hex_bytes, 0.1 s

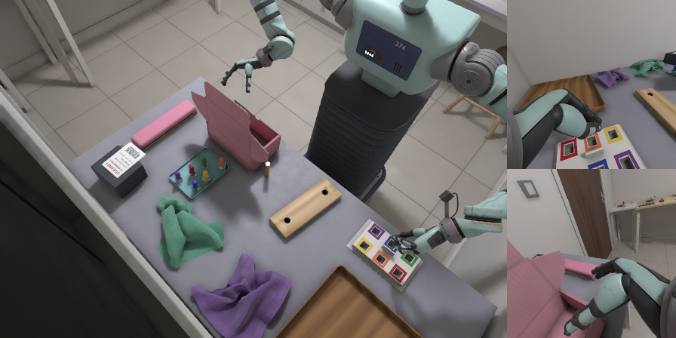R -38 833 823, -37 54 -76, -83 18 53, 81, tips 13 -10 103, 18 89 104, 3 90 105. L 405 863 307, -49 79 38, 62 1 79, 0, tips 11 -34 104, 18 -40 105, 4 -43 104. Base. Camera 988, 2 86 51, 100 -3 0

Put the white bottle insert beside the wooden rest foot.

8008008008008008000008008008008008008008008008007AB80C8487DE804825EE67F87DB80280382D7FA800826803800800800
